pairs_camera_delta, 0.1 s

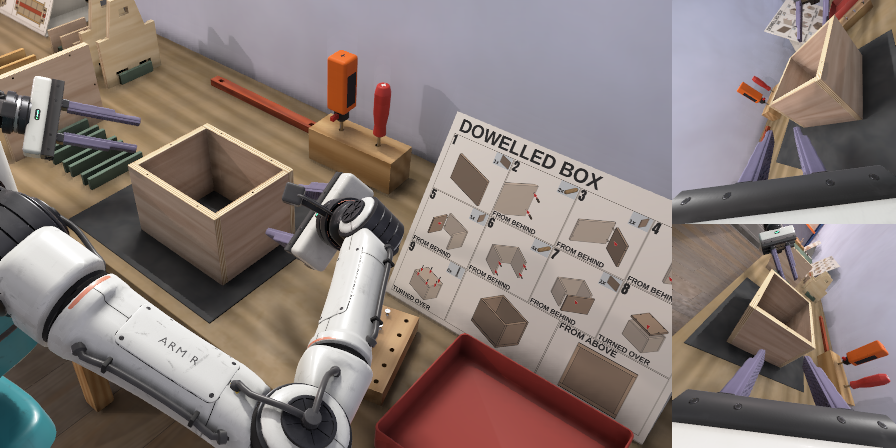R -69 -16 1075, -43 -9 90, 54 -82 18, 70. L -356 -156 1237, 92 14 36, -10 99 -12, 37. Base. Camera 812, 1 -76 -65

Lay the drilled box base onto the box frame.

R: position x=+2 y=-10 z=-16 rotation rx=-8.5 ry=-0.8 rz=+3.9 | L: position x=-16 y=-19 z=+0 rotation rx=-5.4 ry=-5.8 rz=-4.9 | base forward=+0 left=+0 turn_left=+0.0
